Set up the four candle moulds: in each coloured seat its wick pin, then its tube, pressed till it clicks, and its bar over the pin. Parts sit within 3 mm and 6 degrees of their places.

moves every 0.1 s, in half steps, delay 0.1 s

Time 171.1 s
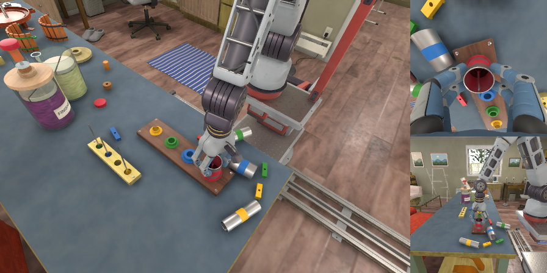C550 R515637339500600501419500441040t519472646i518528646m482529646r482471646e540496385

Ri500507501r500495501
Ri500502501m500502501
hold
Ri500499500m500499500
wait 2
R500482500
R500462503
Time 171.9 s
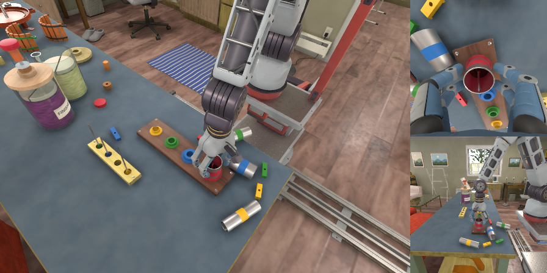C550 R515637339500600501419500441054t518465647i518535647m482535647r482465647e541496386

R499438510500498500500
R497428520500494500500t500502500i500498500m500498500r500502500
R495438540500486500500t500506500i500495500m500495500r500505500
R494468558500480500500t500509500i500491500m500491500r500509500
R491512575500474500500t500511500i500489500m500489500r500511500
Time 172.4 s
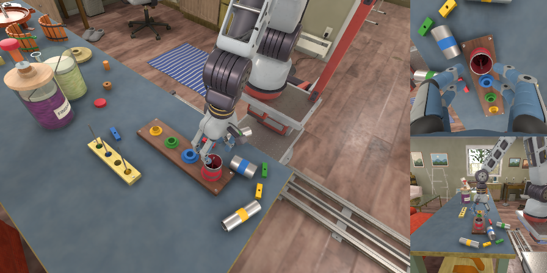C550 R514622345500600500424500436047t518469647i518532647m482532647r482467647e546488400

R491550584500470500500t500506500i500495500m500495500r500507500
R490578588501470499500t500505500i500495500m500495500r500505500
R490588585501470499500t500504499i500495499m500495499r500504499
R492578571500476500500t500509497i500487496m500487496r500513496
R495556551501482501500t500501500i500498500m500498500r500502500
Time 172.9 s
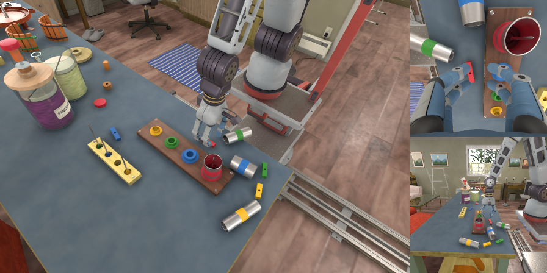C550 R511638367501600500443501418026t518479646i518522646m482522646r482478646e537491399

R496530527501490501500t500498501
hold
hold
R500500500
hold
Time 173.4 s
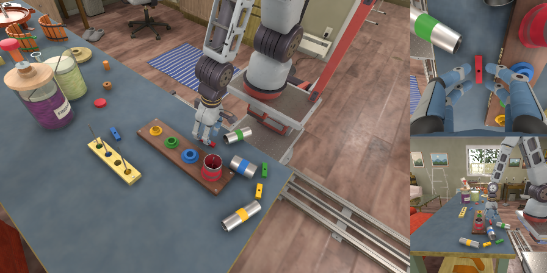C550 R511644372500600501448501414025t518479647i518521647m482521647r482479647e534493397

R500506500
R500512500
R500520500
R500522500500502500500
R500522500
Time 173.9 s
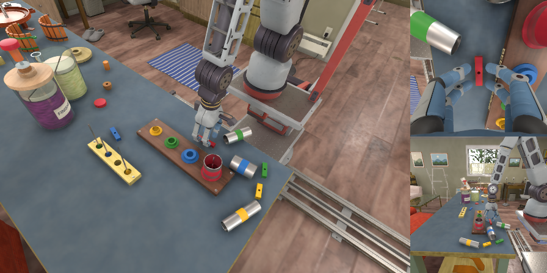C550 R511647372500600501448501415025t518479647i518521647m482521647r482479647e532494395

R499518499
R500512500
R500506500
R500502500
hold
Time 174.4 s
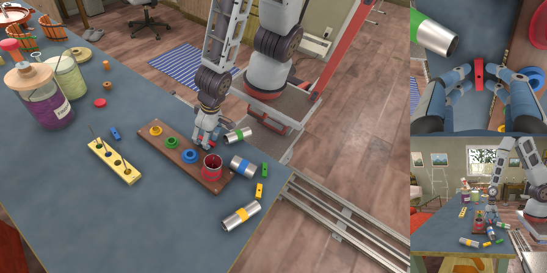C550 R511650372500600501447501415025t518479647i518521647m482521647r482479647e529497392

Rt500502500i500498500m500498500r500502500
Rt500505500i500495500m500495500r500505500
Rt500505500
Rt500505500i500495500m500495500r500505500
Rt500505500i500495500m500495500r500505500
Rt500505500i500495500m500495500r500505500
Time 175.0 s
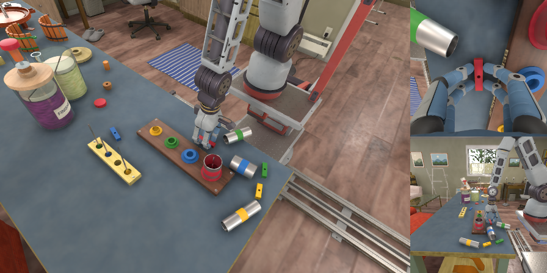C550 R511650372500600501447501415014t519486647i518515647m482515647r482485647e529497392

Rt500501499i500498499m500499499r500501499
Rt500504498i500493497m500494497r500506497
Rt500508496i500488495m500489495r500511495
Rt500510496i500486495m500486495r500514495
Ri500487495m500487495r500513495
hold
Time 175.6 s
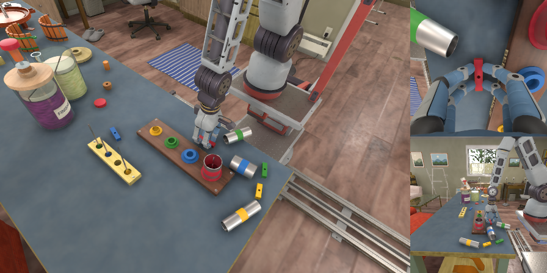C550 R511650372500600501447501415011t519487646i518514646m482513646r482487646e529497392

hold
R501478484
R504452465500504500500
R508422443500506500500
R509406431500508500500
R509400425500508500500
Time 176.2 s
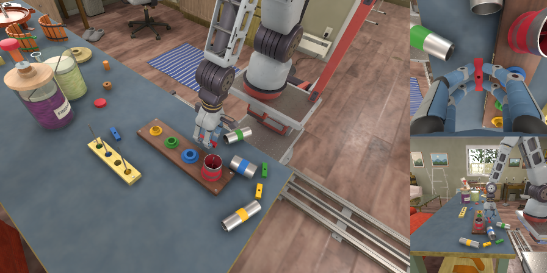C550 R512641365500600501445501416011t519487646i518514646m482513646r482487646e536492396

R509414422499508499500
R509440422499508499500
R509470425500508500500
R506496439501506499500
R505508458
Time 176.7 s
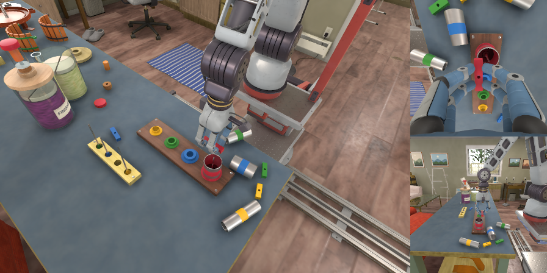C550 R514622345500600501439500421011t519487646i518514646m482513646r482487646e546489399

R503508477499502499500
hold
hold
R500500500
hold
R500504500
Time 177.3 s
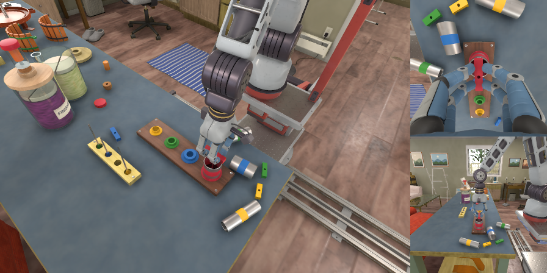C550 R515623339501600501438501422011t519487646i518514646m482513646r482487646e545491395

R500508500503500500500
R500512500
R500512500
R500512500
R500510500
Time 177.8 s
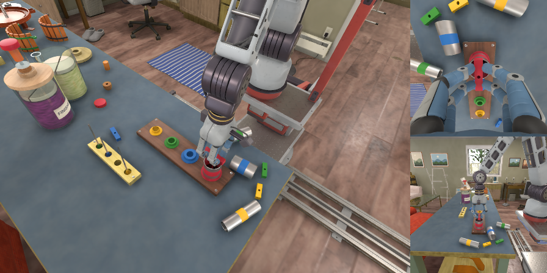C550 R515625339501600502438502422011t519487646i518514646m482513646r482487646e544491393

R500510500
R500510500
R500512500
R500510500
R500510500
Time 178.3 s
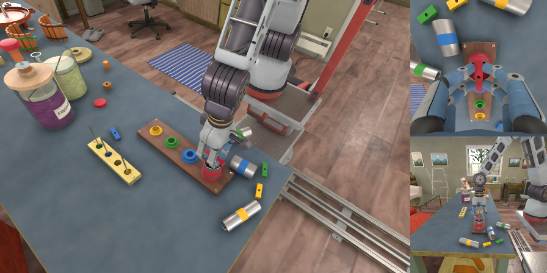C550 R515629339501600502438502422011t519487646i518514646m482513646r482487646e543493391

R500510500
R500512500
R500510500
R500506500
hold
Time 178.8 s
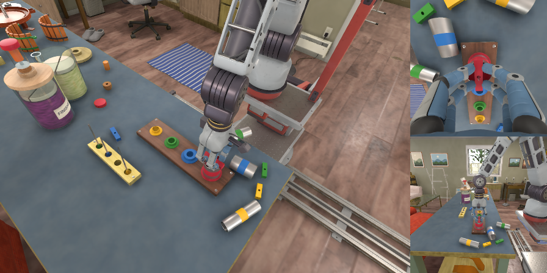C550 R515631339501600502438502422011t519487646i518514646m482513646r482487646e542494389

hold
Rt500507497i500490496m500491496r500509496
Rt500502499i500497499m500497499r500503499
Rt500499500i500501500m500501500r500499500
hold
Rt500499500i500501500m500501500r500499500
Ri500501500m500501500
Rt500497500i500503500m500503500r500497500
Ri500504500
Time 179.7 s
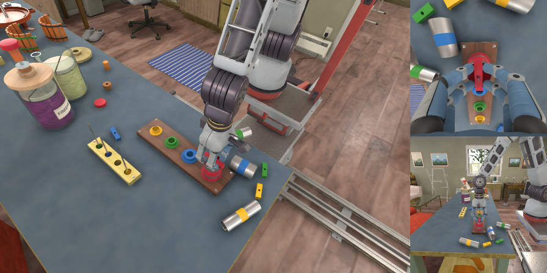C550 R515631339501600502438502422015t518484647i518515646m482516646r482484646e542494389

Ri500504500r500498500
Ri500502500
hold
hold
R500482500
R497460500
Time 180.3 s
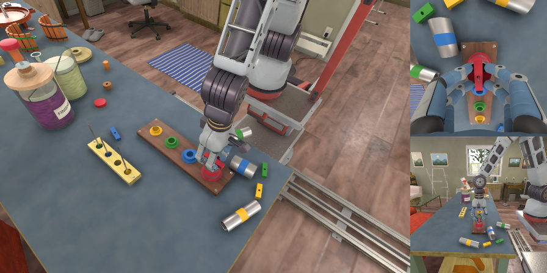C550 R515631339501600502438502422021t518482647i518519646m482518646r482482646e542494389

R487436502
R470424505t500502500i500499500m500499500r500501500
R444428512t500501500
R417446516t500507498i500491497m500491497r500509497
R394470520t500501500i500499500m500499500r500501500
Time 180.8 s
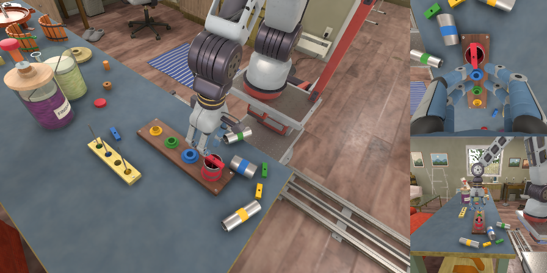C550 R503613341501600502438502422016t518484646i518516646m482516646r482484646e543489400

R380486523t500501500i500499500m500499500r500501500
R374498523t500506498i500492497m500491497r500509497
R374500523499500501500t500499500i500501501m500501501r500499501
R374502523i500501501m500502501
R374502523
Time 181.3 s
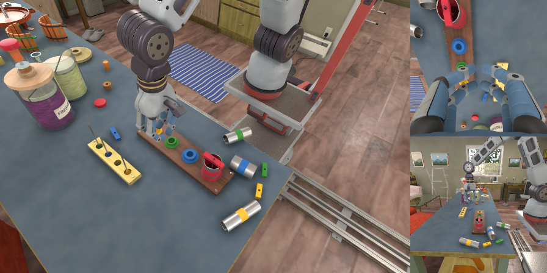C550 R471611347501600501438502422011t518486646i518513646m482513646r482487646e527495399

R374510523t500499501
R374520523500502503500
R374536523
R380548523
R401548518
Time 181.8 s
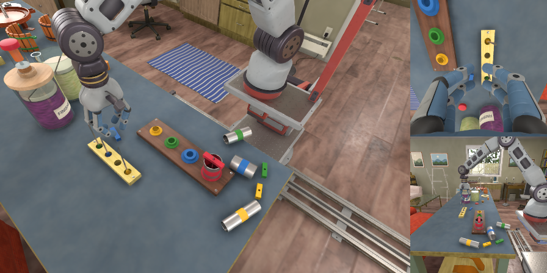C550 R437618353501600501437502422013t519485647i518514646m482515646r482485647e506508396

R428538514
R463520506
R487508502
hold
hold
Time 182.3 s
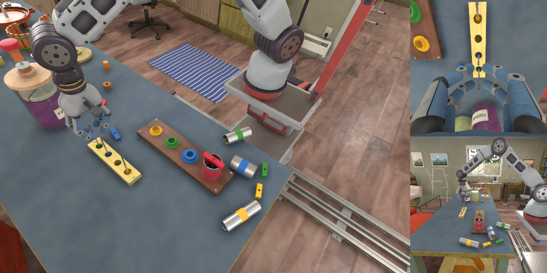C550 R428623355501600501437501422013t519485647i518514646m482515646r482485647e499515396

R503510500
R501522501
R500534500
R500538500
R500536500
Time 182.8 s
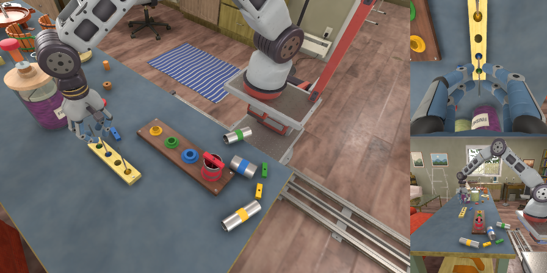C550 R428629355501600501437501422013t519485647i518514646m482515646r482485647e498516395

R500530500499500501500
R500522500
R500512500
hold
hold
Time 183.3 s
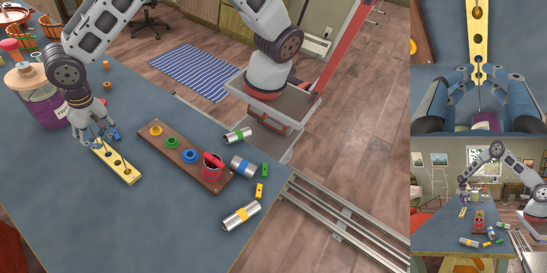C550 R428635355500600500437500422013t519485647i518514646m482515646r482485647e496519394

Rt500502500i500500501m500499501r500502500
R500500500t500505500i500496501m500496501r500505500
Rt500505500m500495500
Rt500505500i500494500m500494500r500505500
Rt500505500i500494500m500494500r500505500
Rt500505500i500494500m500494500r500505500
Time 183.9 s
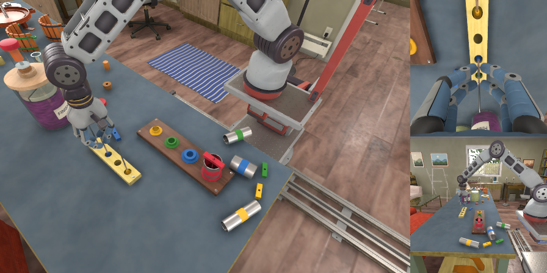C550 R428635355500600500437500422002t519492647i518510647m482509647r482491647e496519394

Rt500501499i500498499m500498499r500501499
Rt500504498i500493496m500495497r500505497
Rt500505497i500492495m500494496r500506497
Ri500492497
Rr500506498
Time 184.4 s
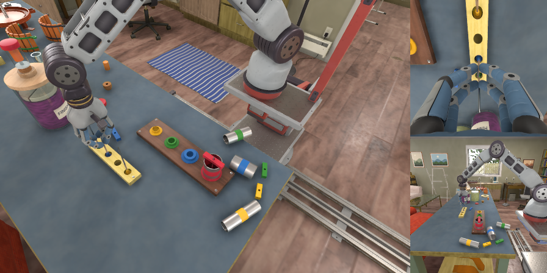C550 R428635355500600500437500422000t519492647i518508646m482506646r482493646e496519394

R500498500
R500486500
R503470500
R508456500
R518452501
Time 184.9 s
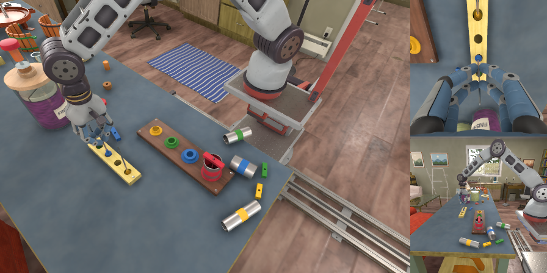C550 R429629355500600500437500422000t519493646i518508647m482506646r482494646e498516395

R538458501
R557472499
R578486501
R596496502
R610498502
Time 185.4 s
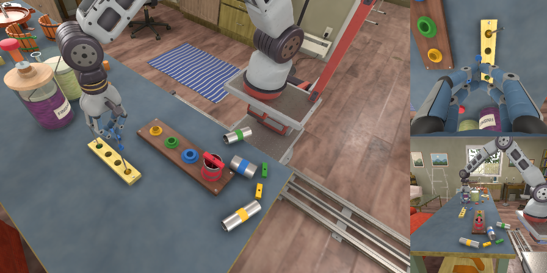C550 R445623355500600500437500422000t519493646i518508647m482506646r482494646e510505397

R620500500
R624500501
R623500503
R615500503
R605500502
